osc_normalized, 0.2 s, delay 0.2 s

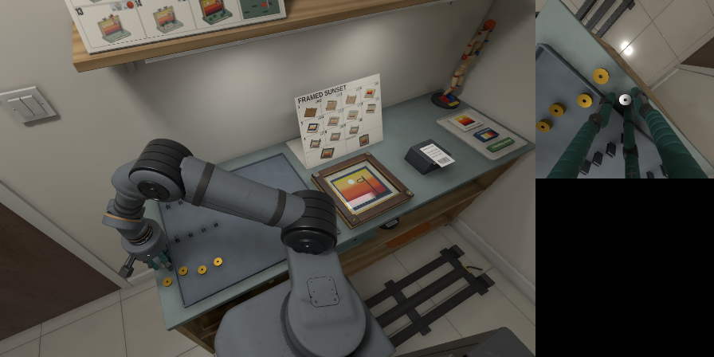R 439 300 14, 0 0 -100, 0 100 0, 37. Base. Head -26 50. Camera 9 135 824, 58 -28 -77, -43 -90 0

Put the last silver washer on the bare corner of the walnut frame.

[0.000, 0.000, 0.000, 0.000, 0.000, 0.000, 0.79, 0.000, 0.000, 0.000, 0.000, 0.000]
